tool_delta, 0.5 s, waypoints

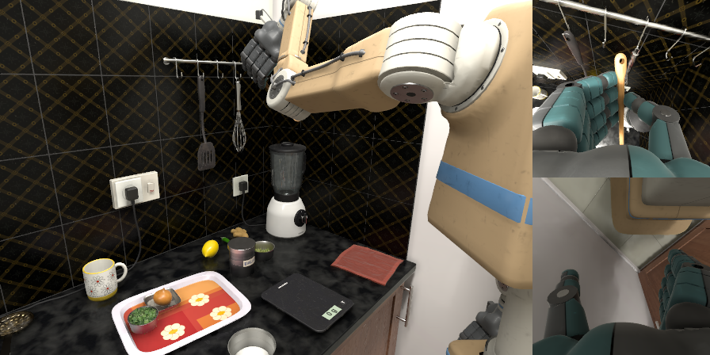R 652 763 745, 0 100 0, -100 0 -1, 156, tips 0 -96 181, 43 93 184, 14 93 184, -14 93 184, -43 93 184. L -26 -31 1176, -47 70 54, 61 -18 77, 6, tips 0 17 179, 43 -15 183, 14 -15 183, -14 -15 183, -43 -15 183. Camera 1451, 0 28 96, 100 0 0

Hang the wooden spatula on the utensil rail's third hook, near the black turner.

R500500500500500500500t500500500i500500500m500500500r500500500l500500500 L538485522479451463494t500481492i500510496m500510496r500510496l500510496
